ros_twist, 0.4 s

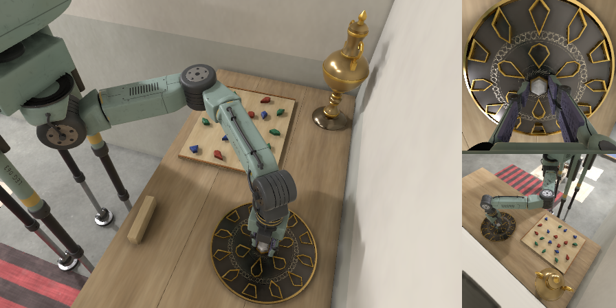R 791 14 29, 0 0 -100, 99 12 0, 34. Base. Camera 862 -341 794, -28 59 -76, 90 43 0

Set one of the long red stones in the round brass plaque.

twist: {linear: {x: 0.000, y: 0.000, z: 0.030}, angular: {x: 0.00, y: 0.00, z: 0.00}}
gripper: {position: 0.034}
cmd_vel: {linear: {x: 0.000, y: 0.000}, angular: {z: 0.000}}
